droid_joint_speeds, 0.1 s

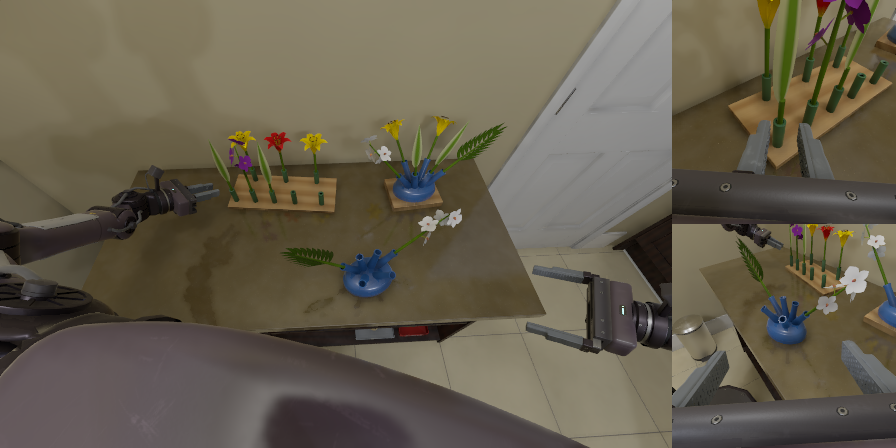R joints -21 70 10 99 -65 46 -165, 389 -286 248, 16 91 -38, 98 -17 0, 110. L joints 27 71 -74 55 22 42 -101, 530 538 114, 80 -42 -43, -46 -89 1, 26. Torso joints 868. Base. Camera 122 22 746, 53 16 -83, 29 -96 0

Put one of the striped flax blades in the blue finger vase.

[-0.01, 0.00, 0.02, 0.01, 0.00, -0.01, 0.00, 0.00, -0.04, -0.01, 0.03, -0.01, 0.03, -0.03, 0.05, 0.76, 0.000, 0.000, 0.000, 0.00]
